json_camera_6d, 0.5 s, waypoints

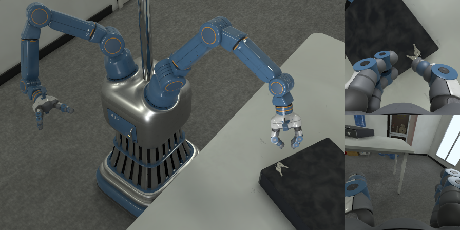R -489 6 1977, 61 63 -48, -79 39 -48, 115, tips 0 -72 116, 15 70 117, -15 70 117. L 419 97 1721, 19 93 32, -97 12 22, 21, tips 0 26 115, 16 -17 117, -16 -18 116. Camera 1561, -1 -67 -74
{"right": {"position": [-0.489, 0.006, 1.977], "rotation": [0.109, -0.672, -0.733, -0.785, 0.394, -0.478], "gripper": 0.115, "thumb": [0.000, -0.072, 0.116], "index": [0.015, 0.070, 0.117], "middle": [-0.015, 0.070, 0.117]}, "left": {"position": [0.419, 0.097, 1.721], "rotation": [-0.168, 0.351, -0.921, -0.968, 0.120, 0.222], "gripper": 0.021, "thumb": [0.000, 0.026, 0.115], "index": [0.016, -0.017, 0.117], "middle": [-0.016, -0.018, 0.116]}}

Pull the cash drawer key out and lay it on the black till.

{"right": {"position": [-0.489, 0.006, 1.977], "rotation": [0.110, -0.672, -0.733, -0.785, 0.394, -0.478], "gripper": 0.115, "thumb": [0.000, -0.072, 0.116], "index": [0.015, 0.070, 0.117], "middle": [-0.015, 0.070, 0.117]}, "left": {"position": [0.413, 0.084, 1.722], "rotation": [-0.167, 0.351, -0.921, -0.969, 0.116, 0.220], "gripper": 0.019, "thumb": [0.000, 0.022, 0.116], "index": [0.016, -0.020, 0.118], "middle": [-0.015, -0.021, 0.117]}}
